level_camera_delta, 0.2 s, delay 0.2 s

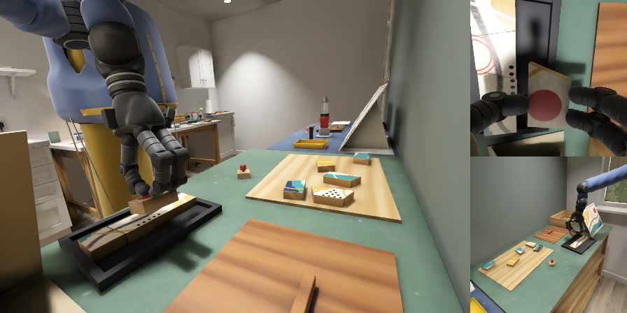R -153 148 351, 16 97 -19, 78 -24 -57, 42, tips 0 -33 159, 15 31 160, -15 31 160. Camera 242, -2 25 97, 100 7 0

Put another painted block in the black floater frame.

R458529456521501519485t500508497i500495498m500494498
